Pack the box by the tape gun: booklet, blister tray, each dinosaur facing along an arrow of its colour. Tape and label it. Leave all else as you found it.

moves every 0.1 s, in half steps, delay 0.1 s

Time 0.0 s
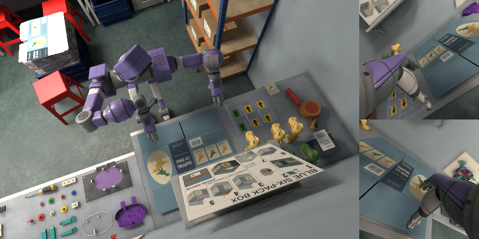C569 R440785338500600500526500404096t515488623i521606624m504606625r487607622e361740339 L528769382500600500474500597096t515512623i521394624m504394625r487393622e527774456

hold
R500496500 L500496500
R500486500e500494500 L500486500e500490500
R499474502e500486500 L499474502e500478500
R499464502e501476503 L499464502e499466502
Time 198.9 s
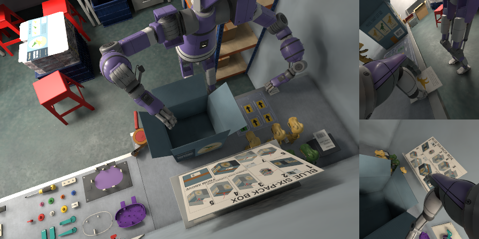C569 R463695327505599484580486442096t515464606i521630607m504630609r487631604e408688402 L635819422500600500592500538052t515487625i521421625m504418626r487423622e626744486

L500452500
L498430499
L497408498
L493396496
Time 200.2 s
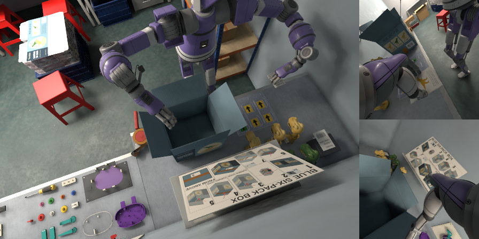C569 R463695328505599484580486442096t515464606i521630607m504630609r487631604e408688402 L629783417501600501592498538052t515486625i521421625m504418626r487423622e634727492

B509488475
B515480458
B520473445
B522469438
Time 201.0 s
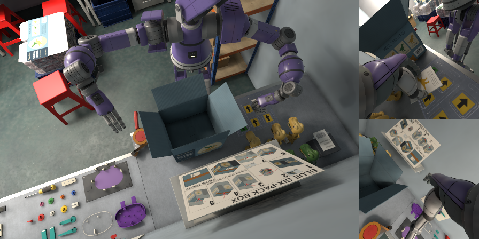C569 R411696328501599483561486422096t515464606i521630607m504630609r487631604e380688415 L595783369502600501599498511052t515486625i521421625m504418626r487424622e622727443

B505493484
hold
hold
hold
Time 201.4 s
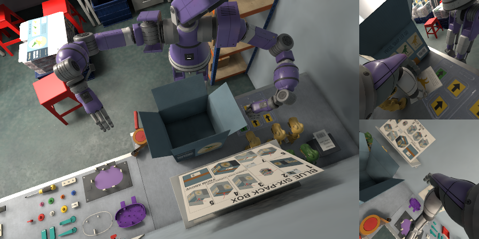C569 R403696330500599483558486420096t515464606i521630607m504630609r487631604e374688419 L589783363502600501600498507052t515486625i521421625m504418626r487424622e617727433

hold
hold
hold
hold
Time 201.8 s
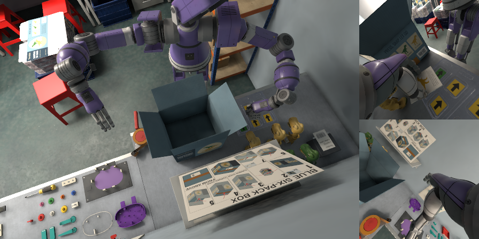C569 R403696330500599483558486420096t515464606i521630607m504630609r487631604e374688419 L589783363502600500600498507052t515486625i521421625m504418626r487424622e617727433

hold
hold
L497484498500498500500
L495462497500496500500
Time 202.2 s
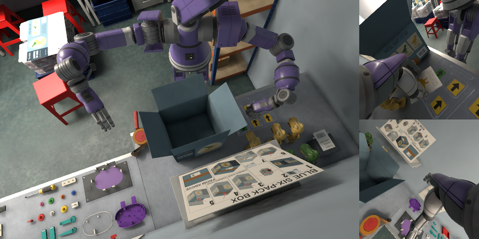C569 R403695330500599483558486420096t515464606i521630607m504630609r487631604e374688419 L589783363501600500600499507052t515486625i521421625m504418626r487424622e617727433

L491436496500492500500
L487412494500488500500
L484396492500486500500
L482384491501484498500
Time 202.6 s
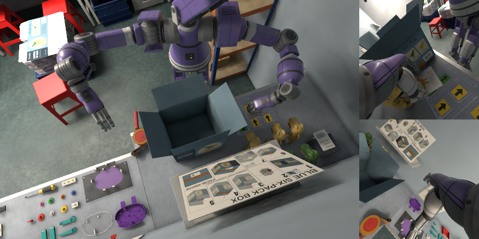C569 R404695330500599483558486420096t515464606i521630607m504630609r487631604e374688419 L587767362502600500599498515052t515486625i521421625m504418626r487424622e619720434

L482380491501482498500
L482380491500482500500
L482380491500484500500
L479388491500484500500
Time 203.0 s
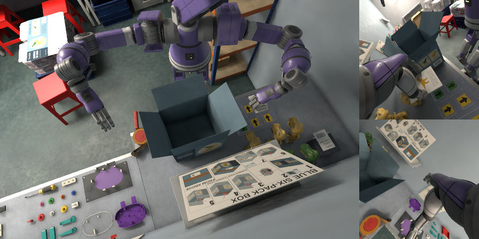C569 R403695330500599483558486420096t515464606i521630607m504630609r487631604e374688419 L583741360503600501596497527052t515486625i521421625m504418626r487424622e621712432

L466406487500484500500
L449432483501486498500
L426462477501488496500
L407492474499488494500
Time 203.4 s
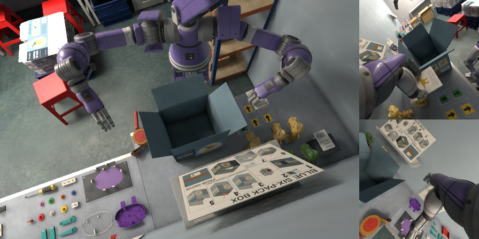C569 R404695330500599483558486420096t515464606i521630607m504630609r487631604e374688419 L574722357504600501592496538052t515486625i521421625m504418626r487424622e618714420

L395514473502488494500
L386524472502490494500
L383526470499490494500
L385520471499488494500
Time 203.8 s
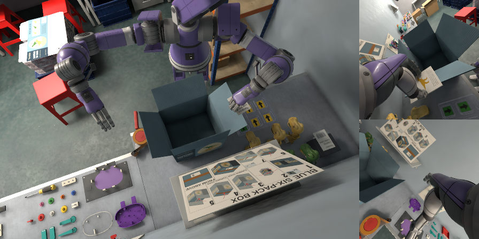C569 R404695330500599483558486420096t515464606i521630607m504630609r487631604e374688419 L551725351510599503589490545052t515486625i521421625m504418626r487424622e609719403

L383510470502486497500
L384500466502484497500
L385488464504480498500
L386478462505478496500e415456429
